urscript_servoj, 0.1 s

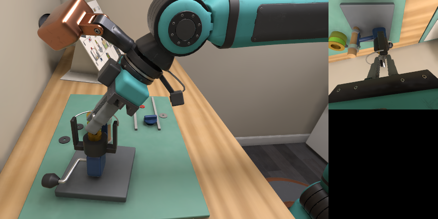R joints 19 5 91 0 48 0, 799 -253 168, 55 -19 -81, 33 94 0, 20. Base. Camera 881 82 408, -49 -70 -52, -85 51 11
servoj([0.3296, 0.0866, 1.5942, -0.0051, 0.8338, 0.0070])
rq_move(209)
set_base([0.000, 0.000, 0.0000])

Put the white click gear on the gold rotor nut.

servoj([0.3292, 0.0887, 1.6070, -0.0050, 0.8202, 0.0076])
rq_move(193)
